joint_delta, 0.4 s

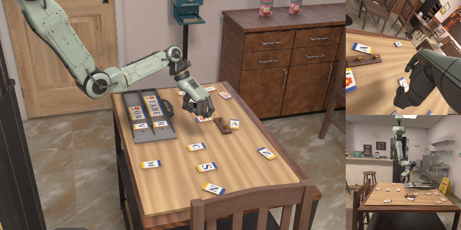R joints -36 19 79 -37 -89 71, 597 233 122, -2 -4 -100, 78 -62 1, 32, tips 22 21 131, 21 91 133, 8 52 89, -14 49 80. Torso joints 796. Base. Camera 470 -1107 944, 2 85 -52, 100 -1 1

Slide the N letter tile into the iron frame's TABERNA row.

R634540506623661141501t500500501i500500500m500500500r500500500 B500500500
